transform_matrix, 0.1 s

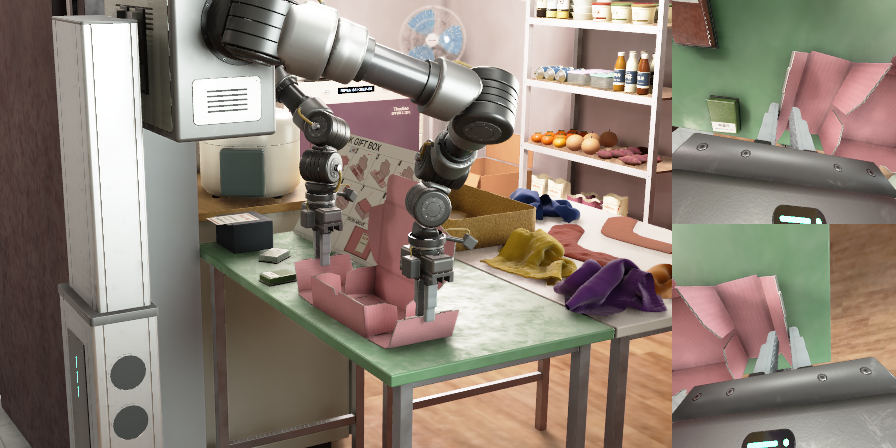R 435 -174 71, 0 1 -100, 0 -100 -1, 17. L 440 244 71, 0 -1 -100, -1 -100 1, 17. Base. Camera -597 -1702 707, 47 85 -24, 88 -48 0
right matrix: 1.000 0.000 0.000 0.435 0.000 -1.000 0.007 -0.174 0.000 -0.007 -1.000 0.071; gripper: 0.017
left matrix: 1.000 -0.012 0.001 0.440 -0.012 -1.000 -0.011 0.244 0.001 0.011 -1.000 0.071; gripper: 0.017
base: 0.000 0.000 0.000

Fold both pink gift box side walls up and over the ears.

right matrix: 0.999 0.005 0.045 0.437 -0.005 -0.977 0.215 -0.214 0.045 -0.215 -0.976 0.073; gripper: 0.005
left matrix: 0.999 -0.012 0.043 0.442 -0.003 -0.976 -0.219 0.285 0.045 0.219 -0.975 0.073; gripper: 0.005
